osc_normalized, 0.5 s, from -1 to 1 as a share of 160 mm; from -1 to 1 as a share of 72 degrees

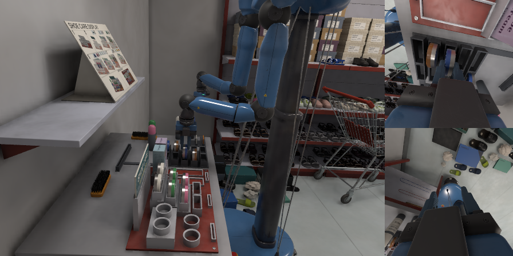R 295 -484 927, 1 0 -100, -79 -62 -1, 59. L 382 120 912, 0 -9 -100, 100 0 0, 21. Base. Camera 381 1239 1421, -2 -94 -35, -100 0 5

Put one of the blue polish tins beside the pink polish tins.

[0.000, 0.000, 0.000, 0.000, 0.000, 0.000, -0.27, 0.101, 0.306, 0.427, 0.005, -0.034, 0.000, 0.75, 0.000, 0.000, 0.000]
